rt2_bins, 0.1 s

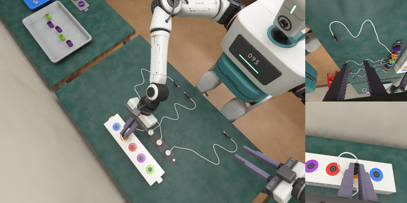R 696 -67 869, 70 8 -71, 11 -99 0, 11. L 363 254 937, 8 -70 -71, 99 11 0, 36. Base. Camera 639 80 1562, -17 -28 -95, -83 55 -1

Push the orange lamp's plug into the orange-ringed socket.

0 128 128 126 128 128 128 255 128 128 128 128 128 128 184 128 128 128
